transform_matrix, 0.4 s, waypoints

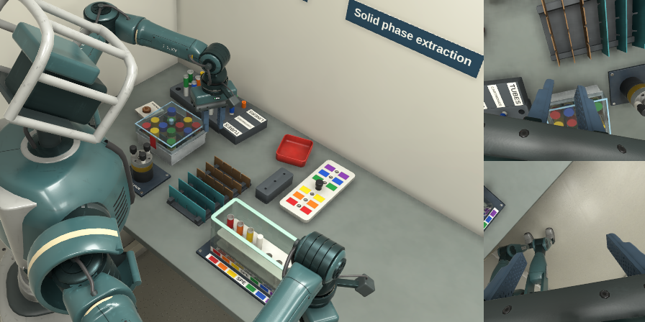R 381 -380 277, 0 0 -100, 0 -100 0, 110. L 432 325 162, 0 0 -100, -100 -7 0, 30. Base. Camera 59 -855 1188, 27 68 -68, 95 -32 6
right matrix: 1.000 0.000 0.002 0.381 0.000 -1.000 -0.003 -0.380 0.002 0.003 -1.000 0.277; gripper: 0.110
left matrix: 0.069 -0.998 -0.001 0.432 -0.998 -0.069 -0.003 0.325 0.003 0.001 -1.000 0.162; gripper: 0.030
base: 0.000 0.000 0.000

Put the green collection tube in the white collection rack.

right matrix: 1.000 0.000 0.002 0.381 0.000 -1.000 -0.004 -0.380 0.002 0.004 -1.000 0.277
left matrix: -0.134 -0.991 0.002 0.435 -0.991 0.134 -0.002 0.473 0.002 -0.002 -1.000 0.160
